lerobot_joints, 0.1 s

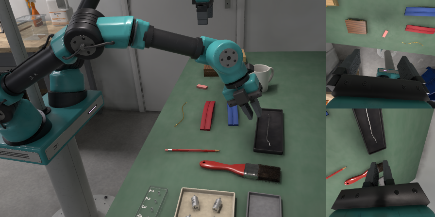R joints -13 59 58 -34 45 -61, 884 -138 986, 45 0 -90, 90 -1 45, 15. L joints -9 30 78 -20 76 14, 664 297 1147, 0 0 -100, 0 -100 0, 94. Camera 914 -922 1457, -32 81 -50, 95 31 -11
{"right_j1.pos": -12.8, "right_j2.pos": 58.6, "right_j3.pos": 58.5, "right_j4.pos": -34.3, "right_j5.pos": 44.9, "right_j6.pos": -60.8, "right_grip.pos": 16, "left_j1.pos": -8.6, "left_j2.pos": 29.8, "left_j3.pos": 77.6, "left_j4.pos": -20.3, "left_j5.pos": 76.4, "left_j6.pos": 14.0, "left_grip.pos": 100}

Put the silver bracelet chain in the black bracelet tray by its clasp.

{"done": true}
